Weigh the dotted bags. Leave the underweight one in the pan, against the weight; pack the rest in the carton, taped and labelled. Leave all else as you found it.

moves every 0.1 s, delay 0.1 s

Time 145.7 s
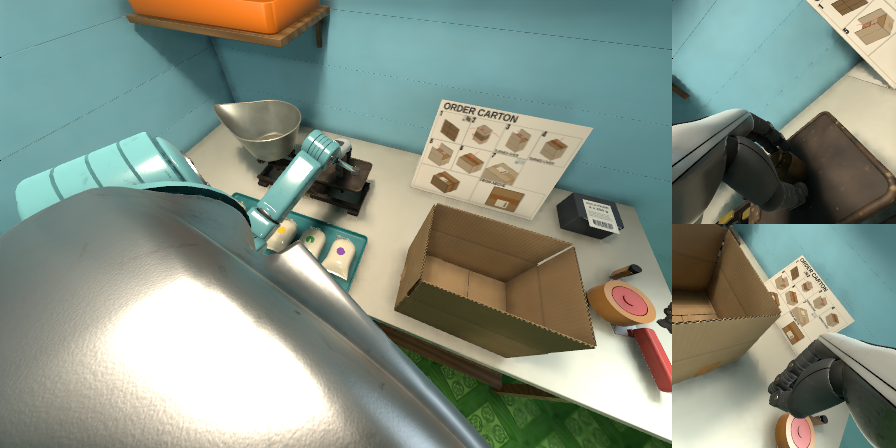C556 R638602266500600500496500600000t514539624i522548625m504550625e607568182 L504626388507598521471522407047t516482624i521420625m504421625e446607305 E549556

Lt499519500
Lt499518500
L499508497t499523499i500495500m500495500
L498492497t499530497i500490500m500489500
L498475496499501500500t499535494i500485500m500485500
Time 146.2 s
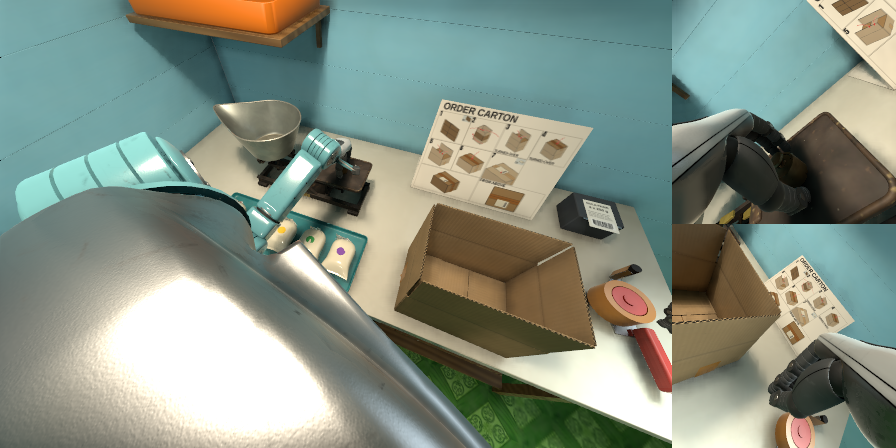C556 R638602266500600500496500600000t514539624i522548625m504550625e607568182 L504625388507598520471521407054t516489624i521420625m504420625e447607305 E549556

L499466492500506500500t500513498i500488500m500488500
L499471483499513502500t500493502
L498489473498520503500t500485504
L498507465498526503500t500488503
L498514462497529503500
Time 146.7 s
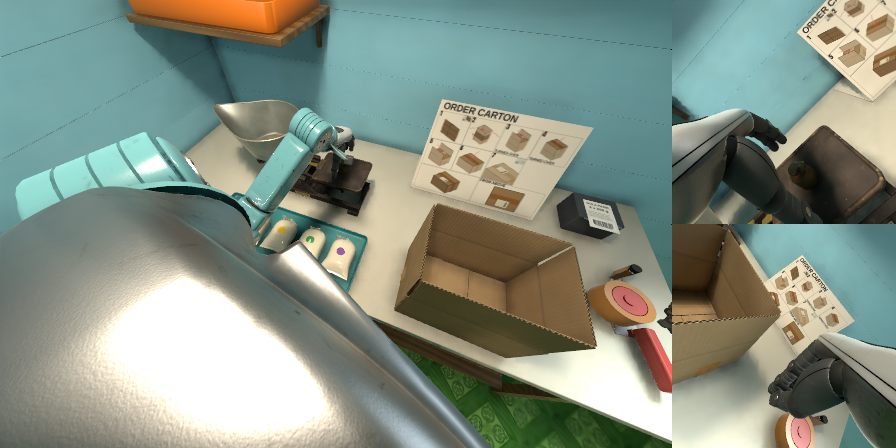C556 R638602266500600500496500600000t514539624i522548625m504550625e607568181 L503614380507598517454518413090t515509624i521404625m504404625e441605308 E549556

L498515461497530503500t500497500
L499516461497530503500
Ri500503500 L499516461496529503500
Rt500502498 L498515462496529503500
L498515462496529503500
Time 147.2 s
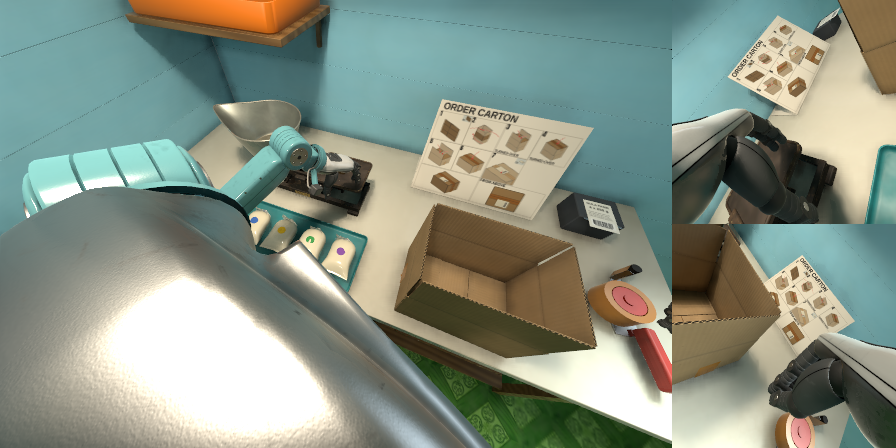C556 R638602266500600500496500600000t514539624i522548625m504550625e608568181 L503622358508599508414511450084t515502624i521404625m504404625e423599304 E549556

Rt500502499 L499515461497529503500
L499516461497530503500
Ri501502500 L499516461496530503500
L498516461496529503500
Rt501503499 L499515462497529503500e501496509
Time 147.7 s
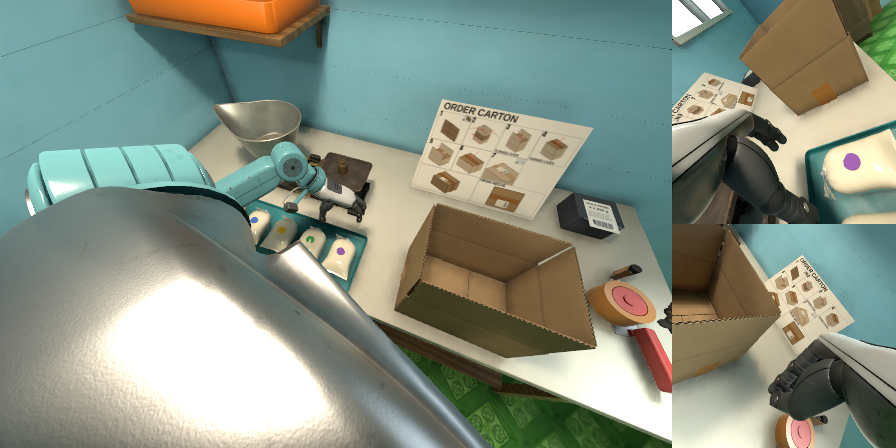C556 R638602266500600500496500600000t513539623i521548625m504549625e608568181 L502629339504600501400504497084t515502624i521404625m504404625e415592306 E549556

L499514464497527503500e505499509
L499509478498517502500
L500503493499506501500
hold
L500500500
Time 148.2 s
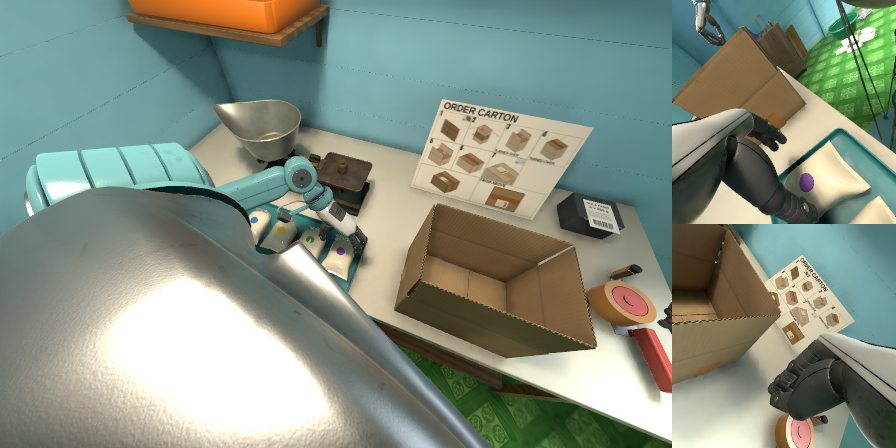C556 R638602266500600500496500600000t513539623i522548625m504550625e608568181 L501635323498600496408500539084t515502624i521404625m504404625e415591310 E549556

L500503500
L500517500
L500532500t500497500i500502500m500503500
L500536500i500501500m500501500
L500534500t500492501i500505501m500503500
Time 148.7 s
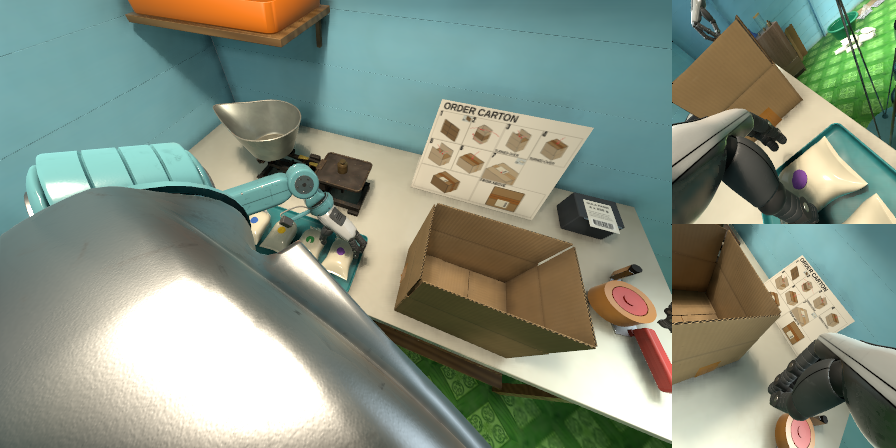C556 R638602266500600500496500600000t513539623i522548625m504550625e608568181 L501642323498600495408500538083t515502624i521404625m504405625e416593308 E549556

L500529500t500499500i500501500m500501500
L500524500t500494500i500504500m500502500
L500514500t500502500i500499500
Ri500502500 Lt500502500i500500499
hold
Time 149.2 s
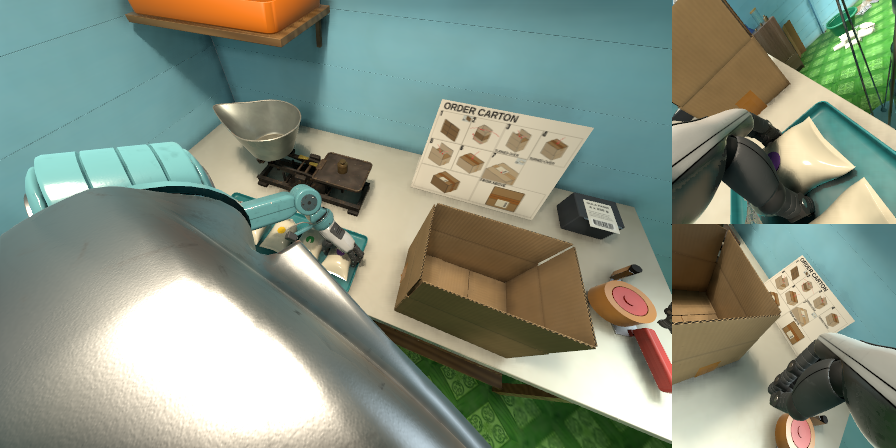C556 R638602266500600500496500600000t513539623i522548625m504550625e608568181 L501656322498600495408500538073t515496625i521408626m504408625e419596305 E549556

Lt500499500i500501500m500503500
Lt500492500i500506500m500508500
Lt500490500i500512500m500512500
Lt500490500i500512500m500512500
Lt500490500i500513500m500512500
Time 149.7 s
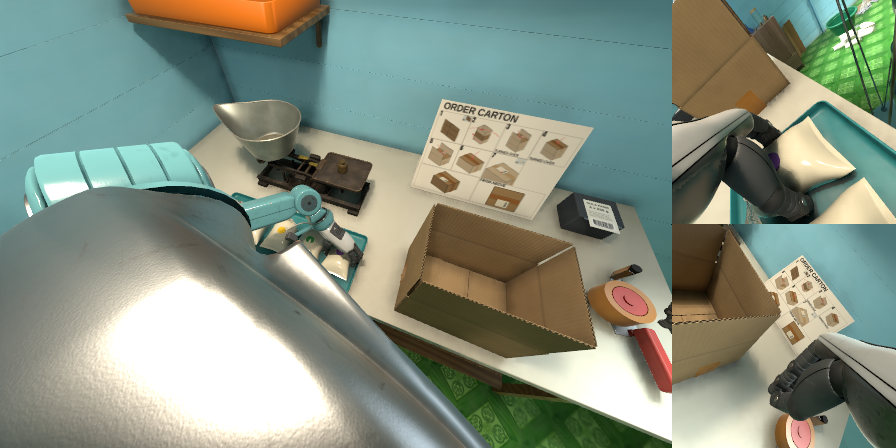C556 R638602266500600500496500600000t513539623i522548625m504550625e607568181 L501656322498600495408500538065t515493625i521412625m504414625e419596305 E549556

Lt500502500i500512500m500511500
Li500499500m500506500
Li500497500m500506499
Lt501493500i500503500m500502499
Lt501486500i499510499m500504498
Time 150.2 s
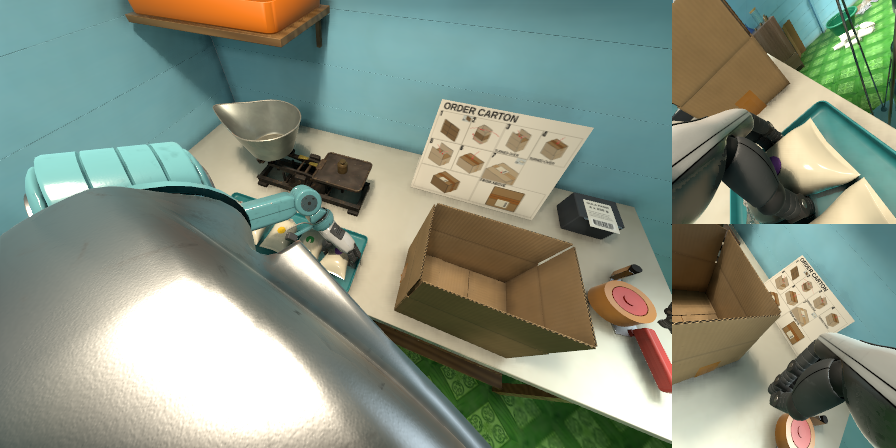C556 R638602266500600500496500600000t513539623i522548625m504550625e608568181 L501657322498600495408500538061t515497624i521418626m504424626e419596305 E549556

Lt501481499i499513498m500505498
Lt501482499i499512498m500506498
Lt501483499i500511499m500507499
Lt501485499i500511499m500508499
Lt501485498m500508499
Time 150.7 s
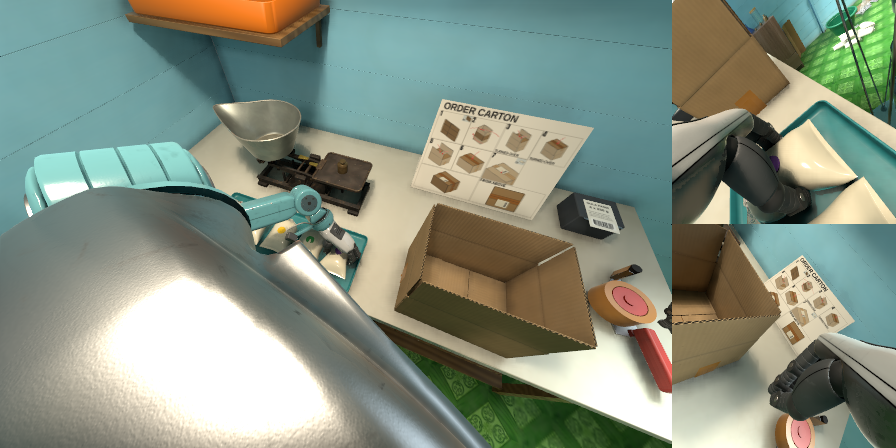C556 R638602266500600500496500600000t513539623i522548625m504550625e608568181 L501657322498600495408500538047t515488624i521426625m504426625e419596305 E549556

Lt501484498i500510498m500508499
Li500510498m500508499
L500496500t501485498i500511498m500508498
L500479500t501484498m500508498e496496502
L499461501500499500500i500510498m500508498e493491506
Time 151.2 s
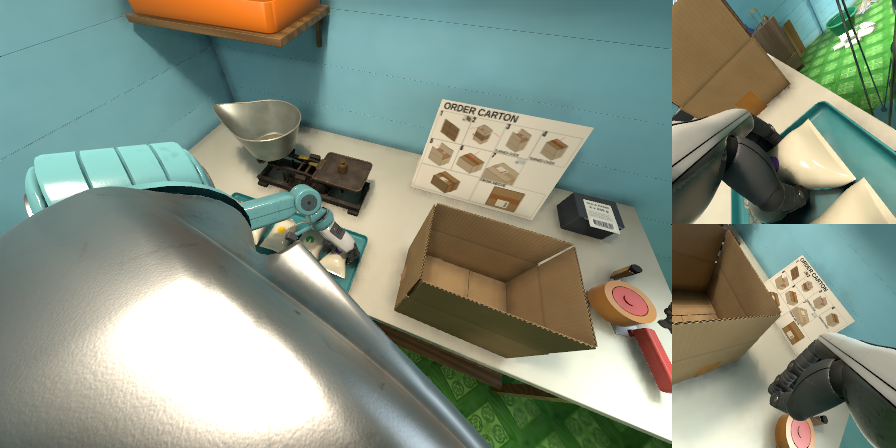C556 R638602266500600500496500600000t513539623i522548625m504550625e608568181 L501655322498600495408500538039t516485624i521430625m504431625e419596305 E549556

L497452506500496500500i500510498
L494451513500492500500
L489454526501484499500t500486498i500509499
L484459537502477498500t500487498i500507499e485489495
L481461541502474498500t500489499m500506499e488493492
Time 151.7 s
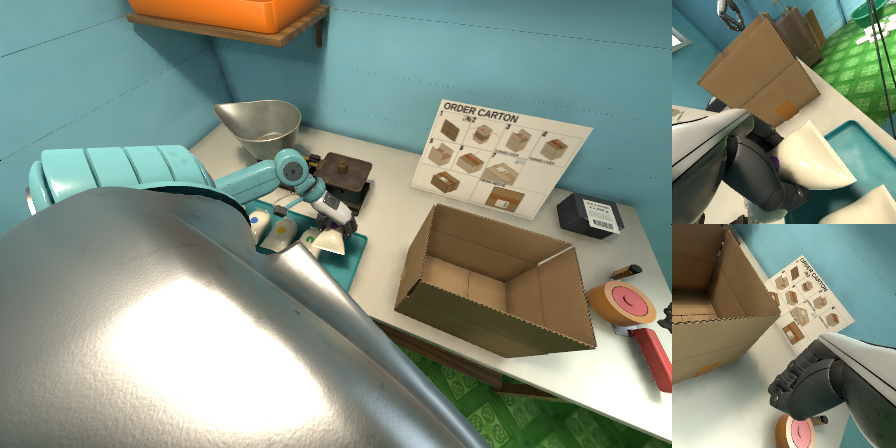C556 R638602266500600500496500600000t513539623i522548625m504550625e607568181 L497630331500600497402501521037t515484624i521432625m504433625e412589308 E549556

L480462542502473498500t500490499i500506499
L481462543503472499500t500492499i500505499m500505499
L481462543503472499500t500493499
L481462542503473498500t500494499i500504499m500504499
L481462542503473498500
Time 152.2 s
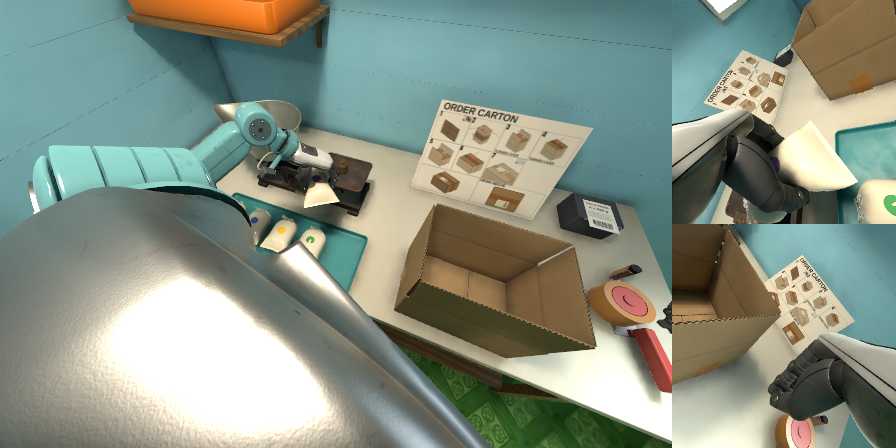C556 R639602266500600500496500600000t513539623i522548625m504550625e607568181 L487610354504600502405505470040t515486624i521431626m504433626e408586307 E549556

L481462543502473499500
L480463543502473499500t501489499i500506499m500505498
L478465543503472498500t501487499i499507499
L475469544503472498500m500506498
L469478544503473499500
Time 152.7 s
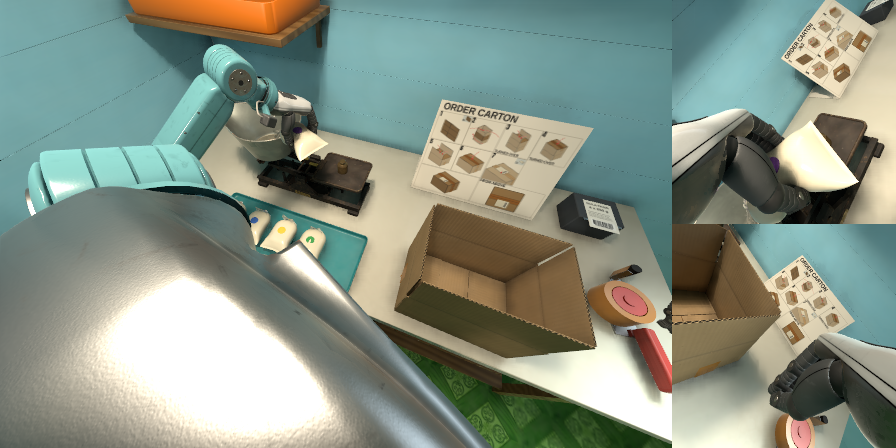C556 R639602266500600500496500600000t513539623i522548625m504550625e607568181 L476590378506599508433510427040t515486624i521430626m504433626e410581315 E549556

Ri500503500 L464487544503474499500m500505499
L460492544503475499500t501490499
L459496543503476499500t501491500i500505499m500504499
L459501542503477499500t500492500m500503499
L462509539502478499500t500492500
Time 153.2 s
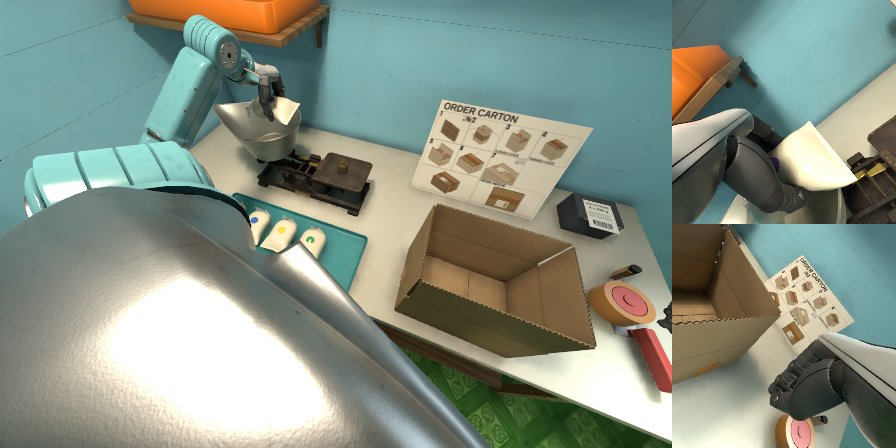C556 R639602266500600500496500600000t513539623i521548625m504550625e608568181 L455585402503599515474515405040t515487625i521430626m504434626e411577321 E549556

L472524529502483500500t500492499i500504499
L483540518502490501500
L493550508
L498551502501499500500t501490499i500506499
L500546499t501489499m500504498e503516487
